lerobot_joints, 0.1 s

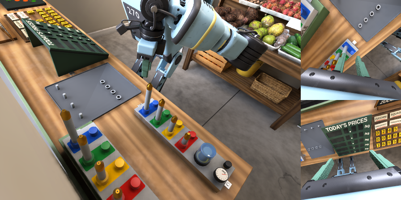R joints 139 38 -77 97 115 -115 67, 438 -193 375, 0 0 -100, 0 -100 0, 110. L joints 113 72 -68 119 100 -109 -9, 399 364 220, 0 0 -100, -84 -54 0, 31. Torso joints 432. Base. Camera 739 676 575, -53 -43 -73, -72 68 12
{"right_j1.pos": 139.3, "right_j2.pos": 38.1, "right_j3.pos": -76.7, "right_j4.pos": 97.1, "right_j5.pos": 115.5, "right_j6.pos": -114.7, "right_j7.pos": 67.0, "right_grip.pos": 100, "left_j1.pos": 112.9, "left_j2.pos": 72.1, "left_j3.pos": -67.9, "left_j4.pos": 118.8, "left_j5.pos": 100.3, "left_j6.pos": -108.6, "left_j7.pos": -9.0, "left_grip.pos": 28, "t1.pos": 431.5, "forward.pos": 0.0, "left.pos": 0.0, "turn_left.pos": 0.0}

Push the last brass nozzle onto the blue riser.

{"right_j1.pos": 139.1, "right_j2.pos": 38.2, "right_j3.pos": -76.8, "right_j4.pos": 97.2, "right_j5.pos": 115.4, "right_j6.pos": -114.5, "right_j7.pos": 67.0, "right_grip.pos": 100, "left_j1.pos": 116.6, "left_j2.pos": 66.7, "left_j3.pos": -68.9, "left_j4.pos": 122.6, "left_j5.pos": 104.2, "left_j6.pos": -109.1, "left_j7.pos": 1.1, "left_grip.pos": 64, "t1.pos": 431.9, "forward.pos": -0.1, "left.pos": 0.1, "turn_left.pos": 0.0}
